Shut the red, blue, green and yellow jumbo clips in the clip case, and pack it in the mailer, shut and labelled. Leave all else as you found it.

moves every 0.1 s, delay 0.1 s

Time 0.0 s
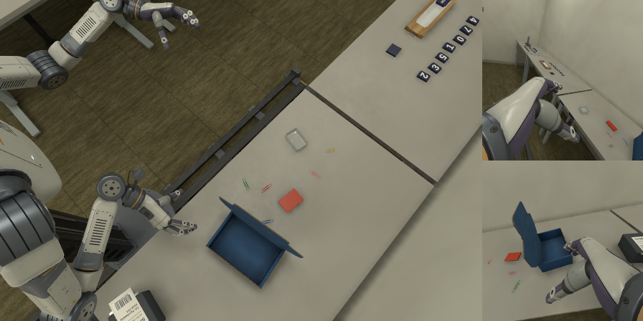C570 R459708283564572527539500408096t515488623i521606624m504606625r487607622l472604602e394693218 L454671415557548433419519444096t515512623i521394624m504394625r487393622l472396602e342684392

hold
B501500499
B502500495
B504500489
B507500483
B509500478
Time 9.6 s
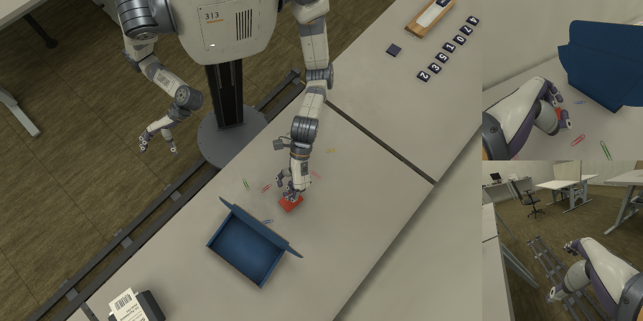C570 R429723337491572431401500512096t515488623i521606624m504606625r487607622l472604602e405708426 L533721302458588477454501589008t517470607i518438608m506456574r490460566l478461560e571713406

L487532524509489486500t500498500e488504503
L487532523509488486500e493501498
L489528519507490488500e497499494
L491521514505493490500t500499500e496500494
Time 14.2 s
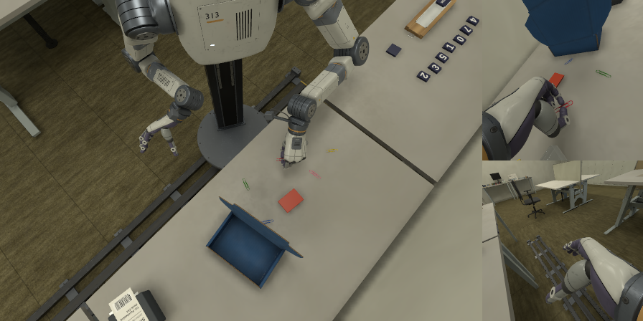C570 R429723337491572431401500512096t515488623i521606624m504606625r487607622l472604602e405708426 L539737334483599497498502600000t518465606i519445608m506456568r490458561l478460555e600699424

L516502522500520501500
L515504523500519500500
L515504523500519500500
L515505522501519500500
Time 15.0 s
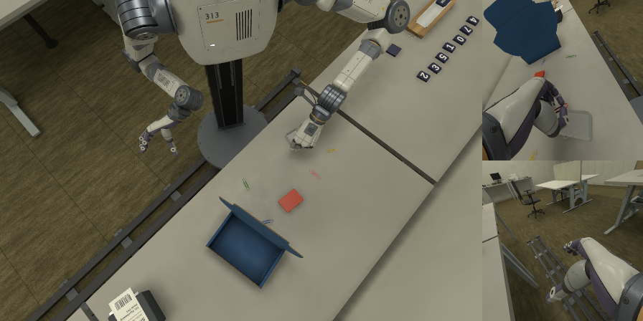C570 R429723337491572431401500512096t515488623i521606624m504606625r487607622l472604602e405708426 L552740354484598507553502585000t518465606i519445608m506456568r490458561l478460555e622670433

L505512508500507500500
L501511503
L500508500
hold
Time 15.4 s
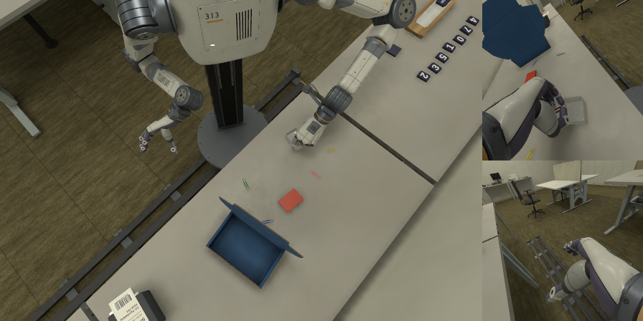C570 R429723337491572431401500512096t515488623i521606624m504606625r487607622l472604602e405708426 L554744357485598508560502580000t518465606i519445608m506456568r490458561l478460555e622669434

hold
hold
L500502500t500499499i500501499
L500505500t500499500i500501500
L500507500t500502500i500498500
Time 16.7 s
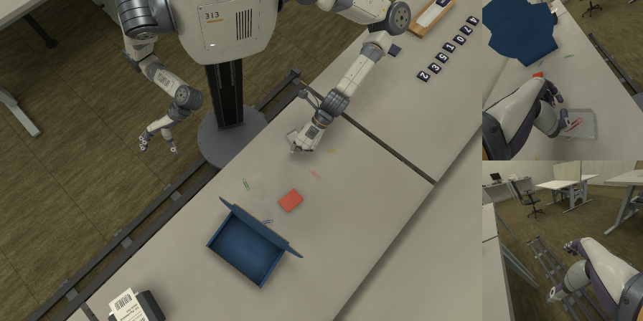C570 R429723337491572431401500512096t515488623i521606624m504606625r487607622l472604602e405708426 L550741346484598507549502587005t518468606i518438608m506457571r490459562l478461557e618678428

L481499446500483500500r500500502
L481499447500483500500r500500502
L481499448500483499500l500500501
L480499447500482499500r500501501
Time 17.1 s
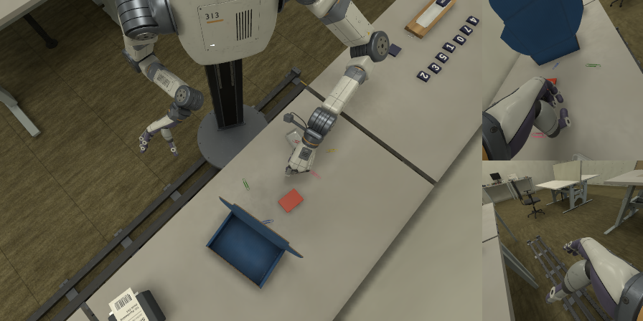C570 R429723337491572431401500512096t515488623i521606624m504606625r487607622l472604602e405708426 L542741324482598503527501596005t518468606i518438608m506457574r490459565l479461559e605693413

L481499447499482499500r500501501
L480499447499482500500r500501501e461517459
L481499448499483500500
L481499447499483500500
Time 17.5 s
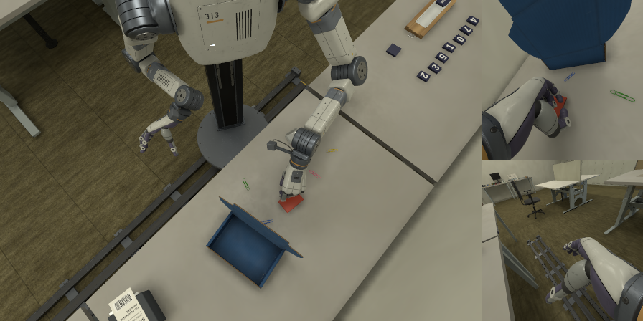C570 R429723337491572431401500512096t515488623i521606624m504606625r487607622l472604602e405708426 L534740302482598499502502600005t518468606i518438608m506457574r490460566l479461559e590700396

L481500449500483499500
L484500459500486499500
L488499469499490499500
L495500484499494499500
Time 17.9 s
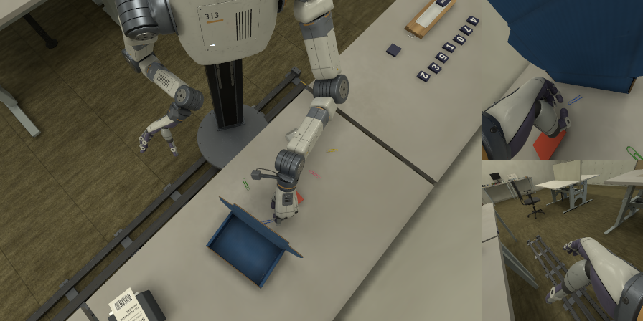C570 R429723337491572431401500512096t515488623i521606624m504606625r487607622l472604602e405708426 L529740285483598496484501599005t518468606i518438608m506457574r490460566l479461559e577701384

hold
L500500500
L500500500
hold
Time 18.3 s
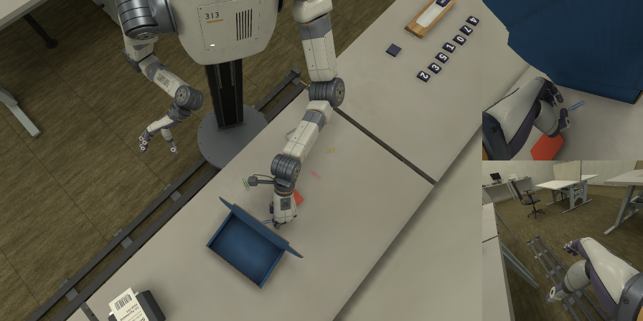C570 R429723337491572431401500512096t515488623i521606624m504606625r487607622l472604602e405708426 L528740283484599495480502598005t518468606i518438608m506457574r490460566l479461559e573701381

L498511497500499500500
L493530492500496500500
L491539491500496500500
L494531495
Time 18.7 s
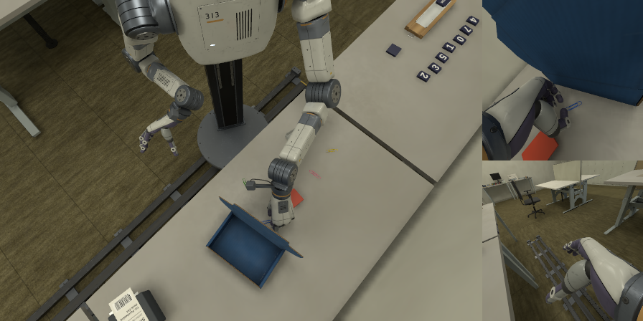C570 R429723337491572431401500512096t515488623i521606624m504606625r487607622l472604602e405708426 L526747281484599494477502597005t518468606i518438608m506457574r490460566l479461559e570702381

L498517498500499500500
L500506500
hold
hold
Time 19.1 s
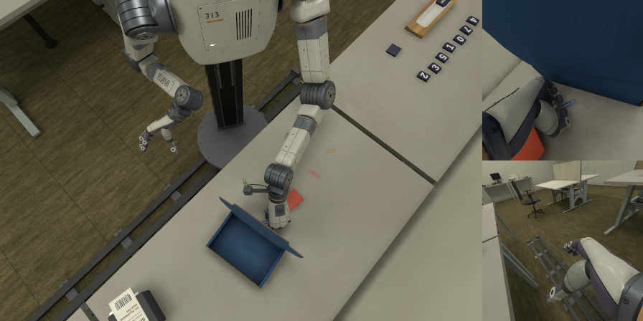C570 R429723337491572431401500512096t515488623i521606624m504606625r487607622l472604602e405708426 L525753280484598494476502597005t518467606i518438608m506457574r490460566l479461559e566703380

Li500501500
Lt500496501i501505500
hold
Li500505500
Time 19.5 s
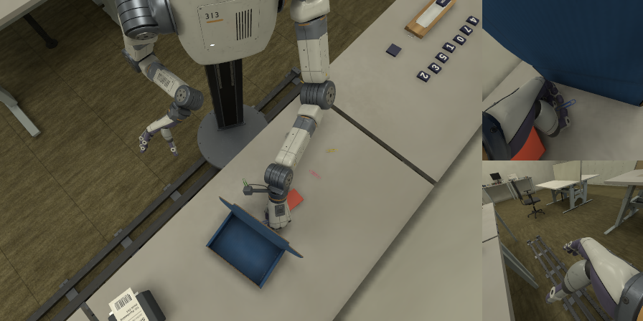C570 R429723337491572431401500512096t515488623i521606624m504606625r487607622l472604602e405708426 L525753280484598494476502597002t518465606i519441608m506457574r490460566l479461559e566703380

Lt500498500i500505500
Lt500502499i500501499
Lt500501499i501502498m500500498r500500498l500500499
Lt500500499m500500497r500500497l500500497
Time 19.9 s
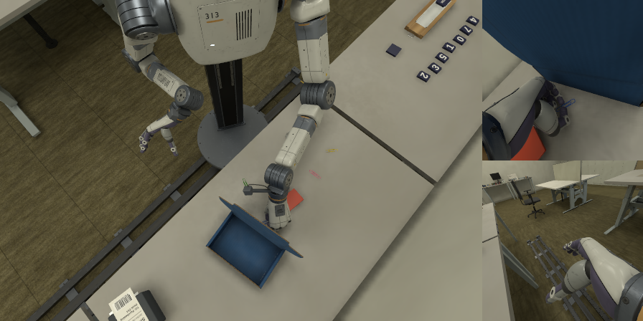C570 R429723337491572431401500512096t515488623i521606624m504606625r487607622l472604602e405708426 L525753280484598494476502597000t518465606i519444608m506457574r490460566l479461559e566703380

Lt500499499i500503499m500500497r500500497
Lt500499500m500500497r500499498l501499498
hold
Lr500499498l500499498
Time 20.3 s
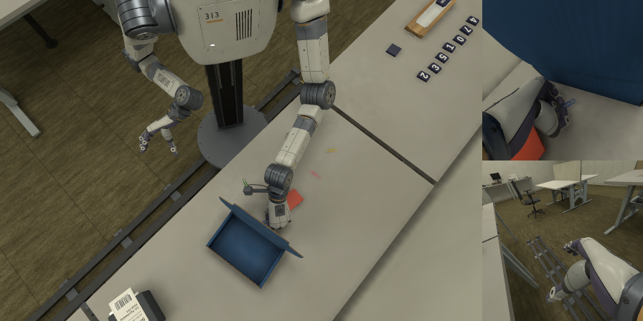C570 R429723337491572431401500512096t515488623i521606624m504606625r487607622l472604602e405708426 L525753280484599494476502597000t518465606i519445608m506457569r490459562l479460556e566703381

hold
L500500500
L500498500
L500494500
L500489500
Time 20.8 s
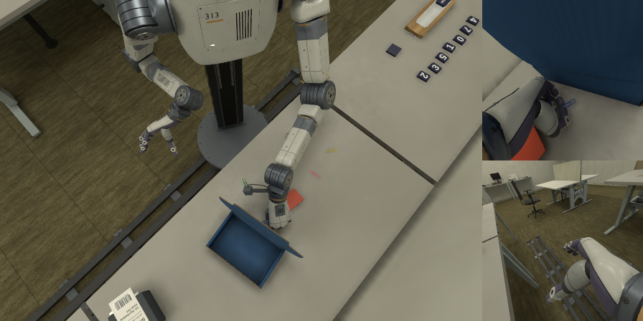C570 R429723337491572431401500512096t515488623i521606624m504606625r487607622l472604602e405708426 L525752280484599494476502597000t518465606i519445608m506457569r490459561l478460555e566703381

L501482502
L502477505500501500500e512496500
L506478515500505500500
L513487530500511500500
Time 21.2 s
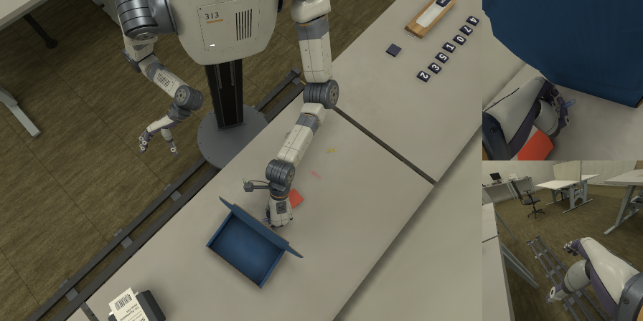C570 R429723337491572431401500512096t515488623i521606624m504606625r487607622l472604602e405708426 L526745281484598494477502597000t518465606i519445608m506457569r490459561l478460555e569703381

L518495544500515500500
L520497549500517501500
L520498549500517501500
L520499548501517500500
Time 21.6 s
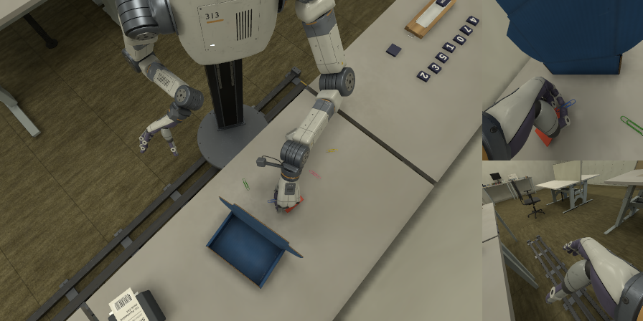C570 R429723337491572431401500512096t515488623i521606624m504606625r487607622l472604602e405708426 L534742301483598497500503600000t518465606i519445608m506457569r490459561l478460555e588702396

L519499548501517500500e543483536
L520499549501517500500e543478536
L520498549500516501500e540474536
L520498549500517501500
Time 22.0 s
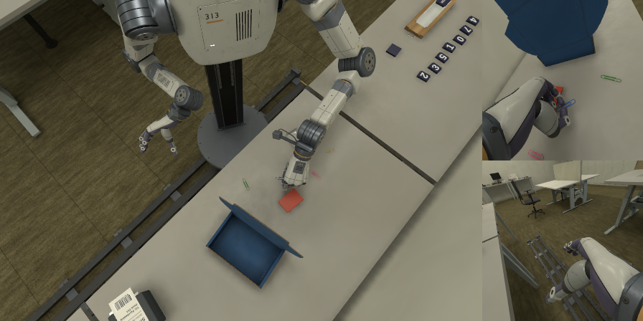C570 R429723337491572431401500512096t515488623i521606624m504606625r487607622l472604602e405708426 L541742321483599502523502597000t518465606i519445608m506457569r490459561l478460555e604694411

L520498549500517501500
L520499549501517500500
L520499548501516500500
L520499548501516500500
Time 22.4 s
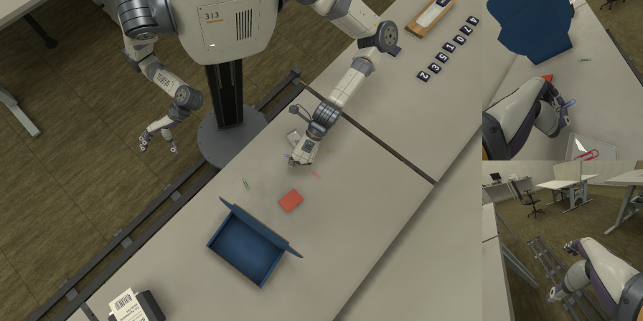C570 R429723337491572431401500512096t515488623i521606624m504606625r487607622l472604602e405708426 L548741339484599505543502590000t518465606i519445608m506457569r490459561l478460555e614684422

L518501543500514500500
L514505535500512500500
L509509522501508501500
L504511510
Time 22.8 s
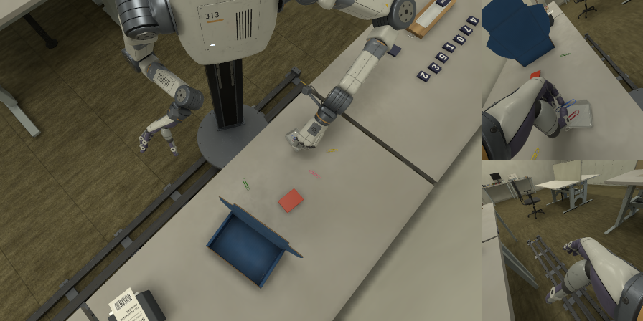C570 R429723337491572431401500512096t515488623i521606624m504606625r487607622l472604602e405708426 L555742355485599508558502581000t518465606i519445608m506457569r490459561l478460555e622669432

L501509502
Lt499497499m500500499
hold
hold
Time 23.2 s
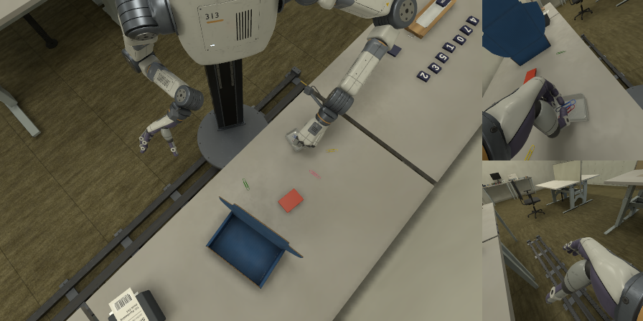C570 R429723337491572431401500512096t515488623i521606624m504606625r487607622l472604602e405708426 L555745357485598509560502580000t517465606i519445608m506457568r490459561l478460555e622669433

L500503499t500498499i500501499
L500505499t500499500i500501500
L500507500t500501500i500499500
L500505500t500504500i499497500
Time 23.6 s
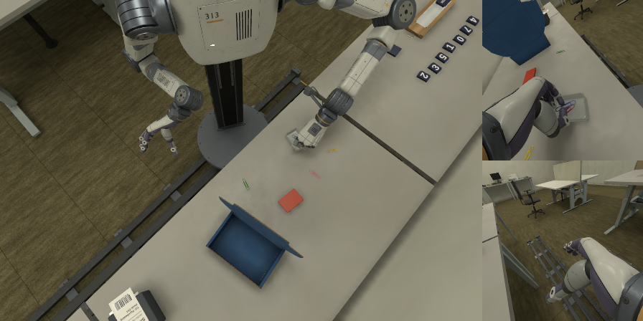C570 R429723337491572431401500512096t515488623i521606624m504606625r487607622l472604602e405708426 L555746356485598509560502580000t517465606i519445608m506457568r490459561l478460555e622669433

L500501501i499496500
L499495500t500504501
L496488496500501500500t500503501i500498500
L490484490499503500500t501500501i500497500m500500502r500500501l500500501
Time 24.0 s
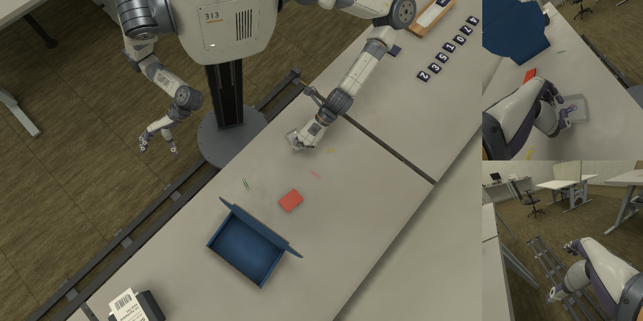C570 R429723337491572431401500512096t515488623i521606624m504606625r487607622l472604602e405708426 L555745356485598509560502580005t517469606i518441608m506457568r490459561l478460555e622669433

L477487478500507500500t501498500r500501503l500501502
L466494468500509500500t500498500m500500504l501502503
L461498461500511500500m500500504r500501503l501501503
L460500460500511500500
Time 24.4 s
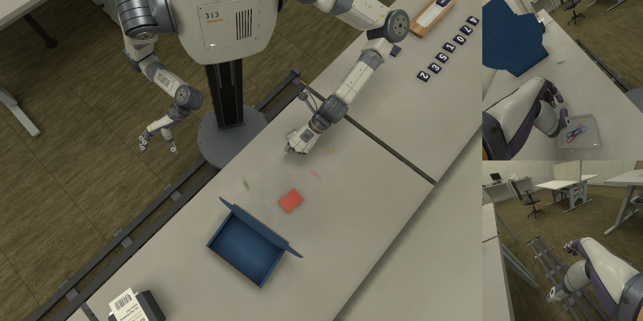C570 R429723337491572431401500512096t515488623i521606624m504606625r487607622l472604602e405708426 L545741347486598510567502574005t518468606i518439608m507457572r490460563l479461557e619676424

L460499461500511500500r500500502
L459498462500511500500l500500501
L460499462500511500500m500500501
L460499462499511500500
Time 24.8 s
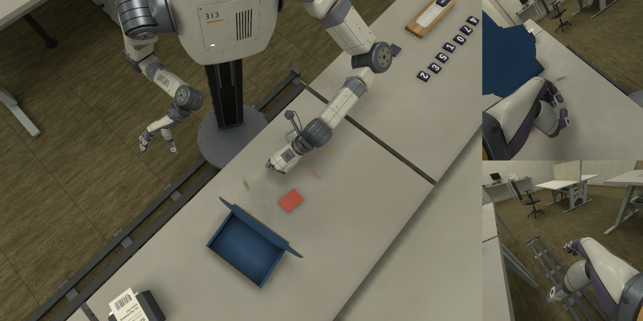C570 R429723337491572431401500512096t515488623i521606624m504606625r487607622l472604602e405708426 L527740329488598513580502561005t517467606i518439608m507457574r490460566l479461559e604689398

L460499462499511500500
L461499463499510500500
L467499469500508500500
L476499478500506500500
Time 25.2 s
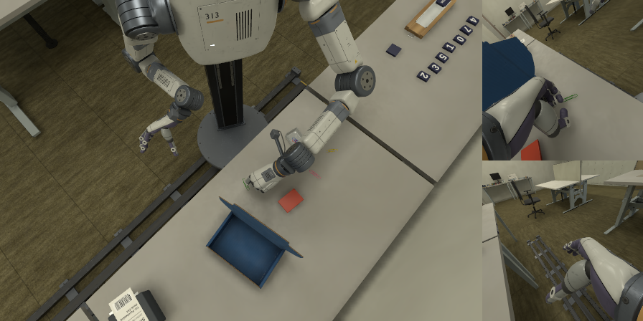C570 R429723337491572431401500512096t515488623i521606624m504606625r487607622l472604602e405708426 L512740314490598515587502549005t517467606i518439608m507457574r490460566l479461559e590691380

L488499488
L496499496499501500500
hold
L500500500
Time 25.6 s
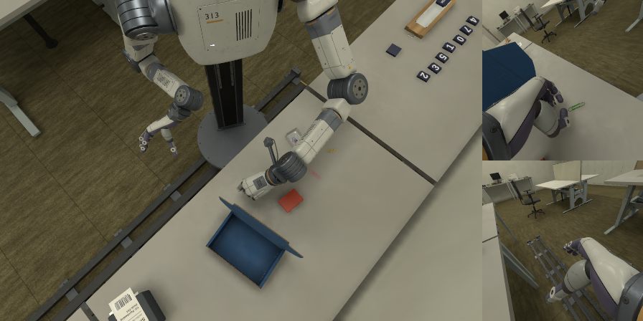C570 R429723337491572431401500512096t515488623i521606624m504606625r487607622l472604602e405708426 L509740311490598515589502546005t517467606i518439608m507457574r490460566l479461559e586690377

hold
L497511503
L490529509500501500500
L487538512e489512505
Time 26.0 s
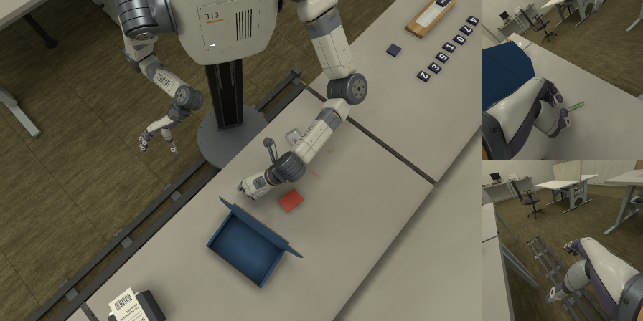C570 R429723337491572431401500512096t515488623i521606624m504606625r487607622l472604602e405708426 L508743311490598514589502546005t517467606i518439608m507457574r490460566l479461559e586691377

L491531508500501500500
L497517502
hold
hold
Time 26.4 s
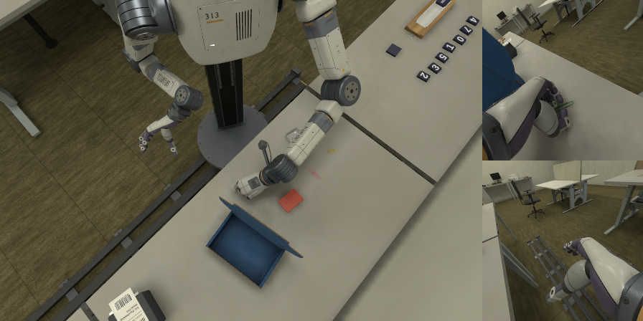C570 R429723337491572431401500512096t515488623i521606624m504606625r487607622l472604602e405708426 L505753314490598515589502545005t517467606i518439608m507457574r490460566l479461559e582695379

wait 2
Lt500496501i500505500
hold
Li500505500
Li501505500
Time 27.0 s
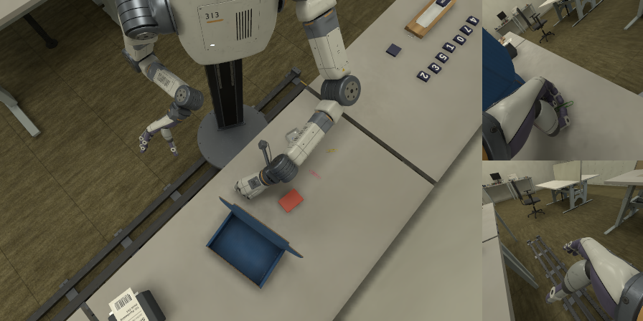C570 R429723337491572431401500512096t515488623i521606624m504606625r487607622l472604602e405708426 L505753314490598514589502545000t518464606i518443608m507457574r490460566l479461559e582695379

Lt500502499i500501499
Lt500501499i500502498m500500498r500500498l500499498
Lt500499499i500503498m500500497r500500497
Lm500500497l500500497
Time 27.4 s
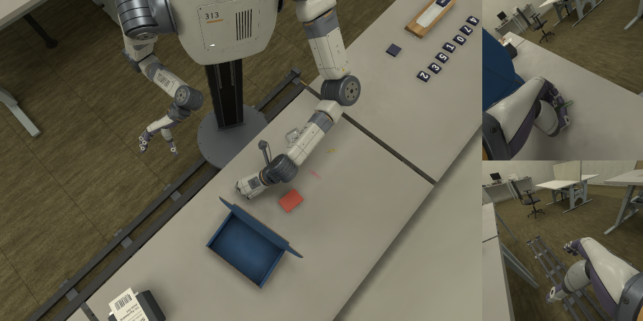C570 R429723337491572431401500512096t515488623i521606624m504606625r487607622l472604602e405708426 L504753314490598514589502545000t518465605i519444607m507457573r490460565l479461558e582695379

Lm500500497r500499498l500500498
hold
Lm500499498r499499498l500499499
hold
L500499500
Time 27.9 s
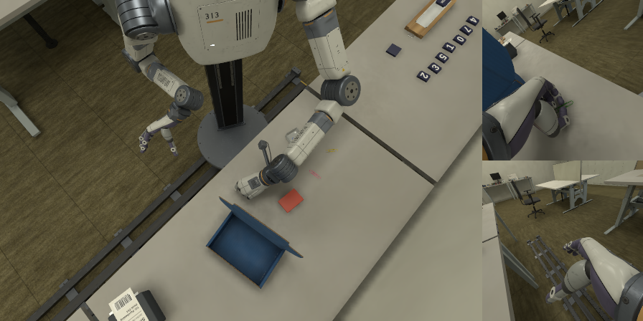C570 R429723337491572431401500512096t515488623i521606624m504606625r487607622l472604602e405708426 L505753314490598515589502545000t518464606i519444608m507456569r490459561l478460555e582695379

L500496500
L500490500
L501484500
L504479504500499500500
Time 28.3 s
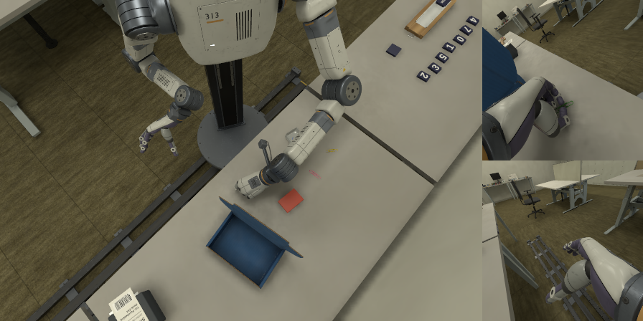C570 R429723337491572431401500512096t515488623i521606624m504606625r487607622l472604602e405708426 L505751314490598515589502545000t518465606i519445608m507456569r490459561l478460555e583694379

L510476510500496500500
L521482522500492500500
L532491533500488500500
L539496540500485500500
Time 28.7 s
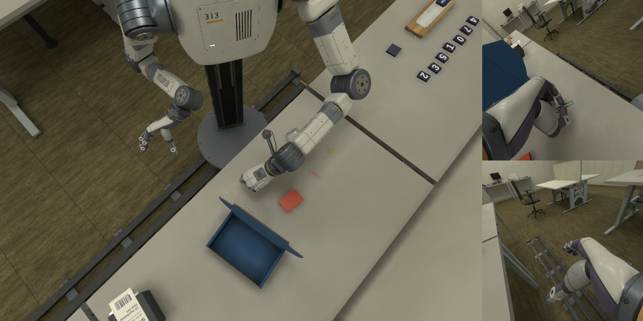C570 R429723337491572431401500512096t515488623i521606624m504606625r487607622l472604602e405708426 L510743320490599514586502552000t518465606i519445608m507456569r490459561l478460555e590692383

L540497542500484500500
L539497541501485501500
L539497539501486500500
L541498537501488500500
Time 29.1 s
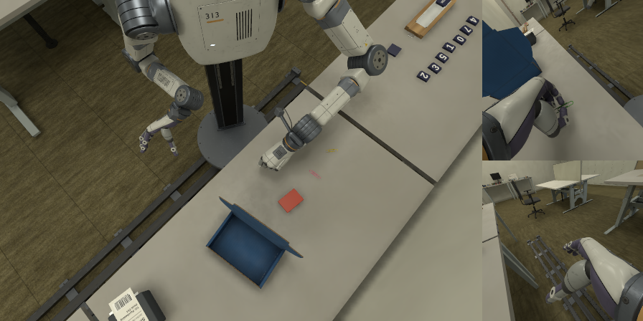C570 R429723337491572431401500512096t515488623i521606624m504606625r487607622l472604602e405708426 L526741337486598511572502569000t518465606i519445608m507456569r490459561l478460555e606690404

L543499535500490500500
L545499531500493500500
L546500529500495500500
L540503524501496500500
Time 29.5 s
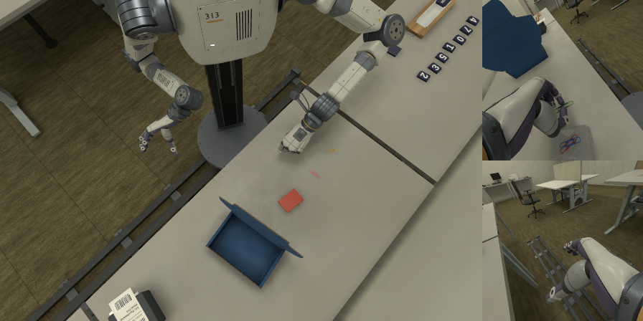C570 R429723337491572431401500512096t515488623i521606624m504606625r487607622l472604602e405708426 L544741351485599509563503578000t518465606i519445608m507456569r490459561l478460555e617679424

L531508519501497500500
L517511510
L507512504
L500507500
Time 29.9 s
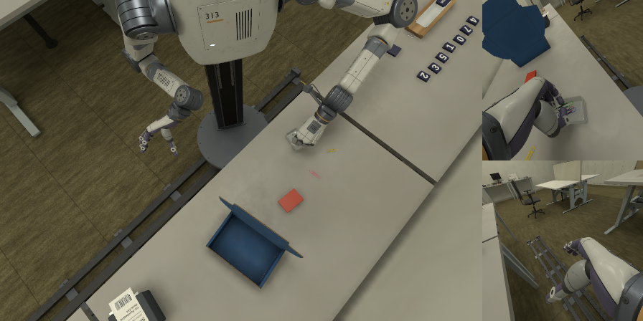C570 R429723337491572431401500512096t515488623i521606624m504606625r487607622l472604602e405708426 L554744357485598509560502580000t518465606i519445608m507456569r490459561l478460555e623668433

hold
hold
hold
L500503500i500501500
L500505500t499500500i500501500
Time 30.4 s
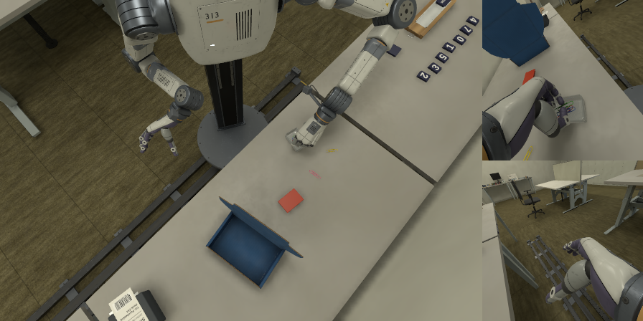C570 R429723337491572431401500512096t515488623i521606624m504606625r487607622l472604602e405708426 L554745357485598509560502580000t518465606i519445608m507456569r490459561l478460555e622669433

L500507500t500502500i500498500
L500505500t500504501i499496499
L500501501
L501495501500499500500t500503501
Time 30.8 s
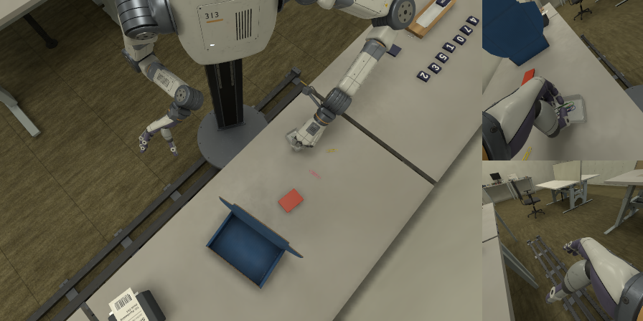C570 R429723337491572431401500512096t515488623i521606624m504606625r487607622l472604602e405708426 L554746357485598509560502580002t518466605i519443607m507456569r490459561l478460555e622670433

L505488499500498500500t500503500i500498501
L509484498500495500500t500501500i500498501m500500501r500500501l500500501
L519488497500489500500t500499500m500500502r500500502l500501502
L527494497500484500500m500501504l501501503
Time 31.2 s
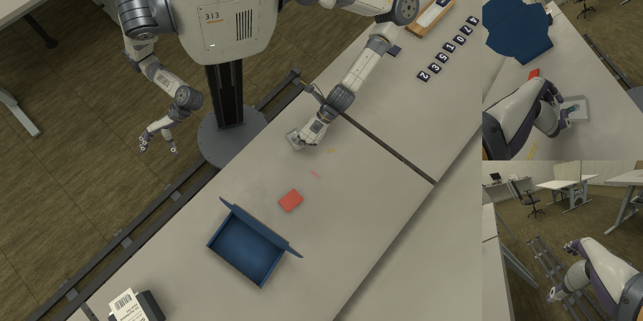C570 R429723337491572431401500512096t515488623i521606624m504606625r487607622l472604602e405708426 L557742357485598508556502583006t517469606i518440608m507456569r490459561l478460556e623667434

L533498495500481500500m500501504r500500502l501501503
L533499495500480500500r500500502
L533499495500480500500r500500502
L533499495500481500500
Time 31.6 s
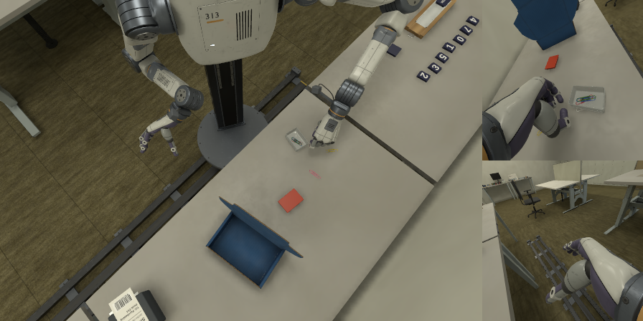C570 R429723337491572431401500512096t515488623i521606624m504606625r487607622l472604602e405708426 L569741355483598504532502595005t517468606i518439608m507457574r490459564l479461559e625660439

L533499495500480500500r500501501
L532500495500480500500
L533500495500481499500
L533499495500481499500
